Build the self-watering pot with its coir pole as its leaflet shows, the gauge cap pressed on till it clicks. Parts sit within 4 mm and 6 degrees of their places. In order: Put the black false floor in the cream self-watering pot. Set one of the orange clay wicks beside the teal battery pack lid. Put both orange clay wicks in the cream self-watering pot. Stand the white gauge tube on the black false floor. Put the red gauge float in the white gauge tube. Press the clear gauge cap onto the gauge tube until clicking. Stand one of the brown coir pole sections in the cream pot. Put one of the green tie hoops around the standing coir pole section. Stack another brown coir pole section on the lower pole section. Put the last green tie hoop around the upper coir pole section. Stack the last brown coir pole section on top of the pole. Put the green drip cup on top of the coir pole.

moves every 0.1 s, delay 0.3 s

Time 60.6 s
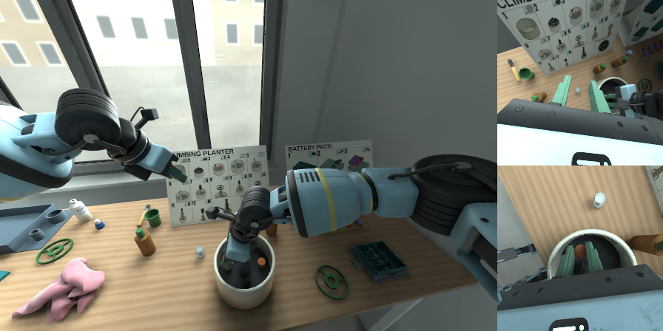C532 R482619314462593501503500600022e575544299 L452566339523584550591500459034e377545274

hold
R500506500
R500512500e495504501
R501515501
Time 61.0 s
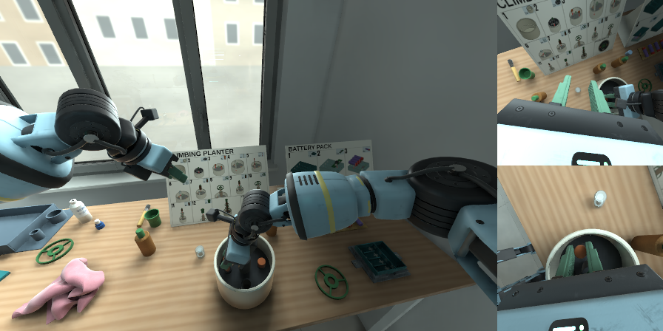C532 R482621314462593501503500600022e575545299 L452566339523584550591500459034e377545274

R501515501
R500513500
R500508499
R500504499
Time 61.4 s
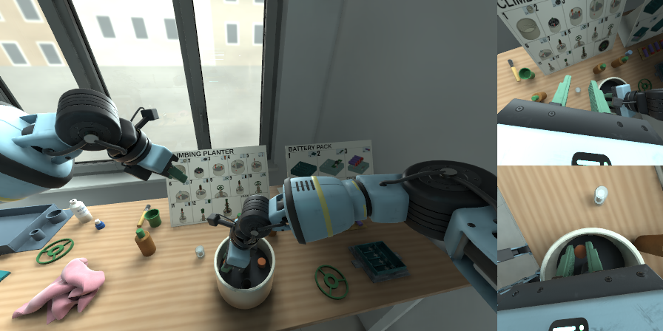C531 R482626314462593501503500600022e574546299 L452566339523584550591500459034e377545274

hold
hold
R500500500500500499512
hold
